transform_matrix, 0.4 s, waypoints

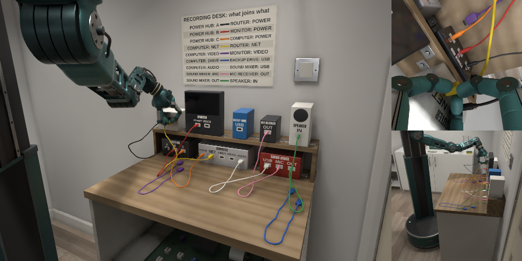R 227 631 171, 16 26 -95, -99 6 -15, 12, tips 0 -16 137, 8 4 132, -15 9 138. Base. Camera 261 -478 430, 8 96 -26, 100 -8 -2
matrix: -0.014 -0.986 0.164 0.227 -0.963 0.058 0.262 0.631 -0.268 -0.155 -0.951 0.171; gripper: 0.012; thumb: 0.000 -0.016 0.137; index: 0.008 0.004 0.132; middle: -0.015 0.009 0.138
base: 0.000 0.000 0.000

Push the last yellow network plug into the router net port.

matrix: -0.016 -0.986 0.165 0.228 -0.964 0.059 0.260 0.630 -0.267 -0.155 -0.951 0.171; gripper: 0.029; thumb: 0.000 -0.020 0.136; index: 0.022 0.013 0.137; middle: -0.019 0.011 0.135
